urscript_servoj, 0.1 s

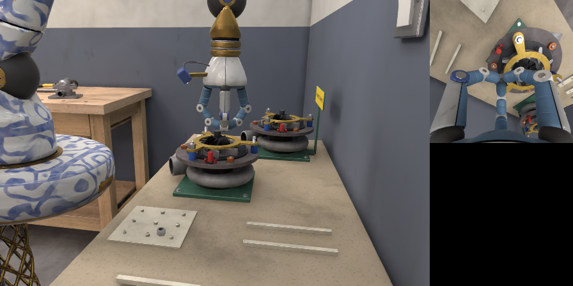R joints -13 20 -3 107 1 54 -89, 479 83 151, -1 -1 -100, -17 99 0, 8, tips 0 -11 132, 11 6 132, -10 6 132. Torso joints 522. Base. Camera 580 -574 317, -17 94 -28, 98 18 1
servoj([-0.2347, 0.3479, -0.0448, 1.8644, 0.0146, 0.9398, -1.5597])
rq_move(241)
set_thumb([0.000, -0.011, 0.132])
set_index([0.011, 0.006, 0.132])
set_middle([-0.010, 0.006, 0.132])
set_torso([0.522])
set_base([0.000, 0.000, 0.0000])

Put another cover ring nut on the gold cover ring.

servoj([-0.1739, 0.3982, 0.0694, 1.7713, -0.0265, 0.9783, -1.9917])
rq_move(255)
set_thumb([0.000, -0.004, 0.126])
set_index([-0.001, 0.000, 0.123])
set_middle([0.001, 0.000, 0.123])
set_base([0.000, 0.000, 0.0001])
